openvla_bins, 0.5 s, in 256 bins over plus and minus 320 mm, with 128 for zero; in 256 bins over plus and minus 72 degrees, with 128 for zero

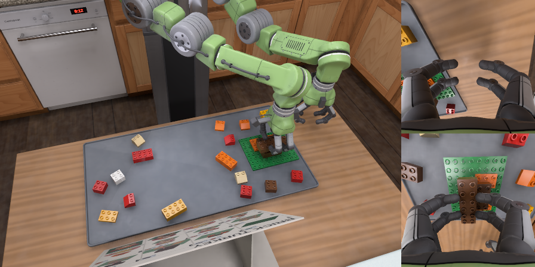R 227 31 954, 0 64 77, -29 -73 62, 25, tips 18 -21 130, 18 20 130, -18 20 131, -18 -21 131. L 364 -47 1026, 0 64 76, 100 4 -3, 34, tips 18 25 130, 18 -25 131, -18 -25 131, -18 25 131. Base. Camera 806, 0 -65 -76

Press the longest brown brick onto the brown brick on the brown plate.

128 129 129 128 128 128 22 128 128 128 128 128 128 128 128 128 128 128 128 128 128 128 128 128 128 68 128 128 128 128 128 128 128 128 128 128 128 128 128 128 128
